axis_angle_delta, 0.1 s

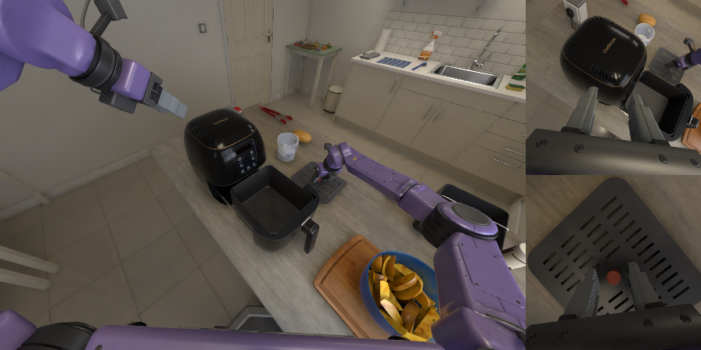R 671 -236 29, 30 8 -95, 26 -97 0, 42. L 480 215 457, 59 -24 -77, -37 -93 0, 44. Base. Head 2 48. Camera 129 3 640, 67 3 -74, 4 -100 0

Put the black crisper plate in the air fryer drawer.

right position: 0.0 0.0 0.0; gripper: 0.2
left position: 0.0 0.0 0.0
head: 0.1 0.0
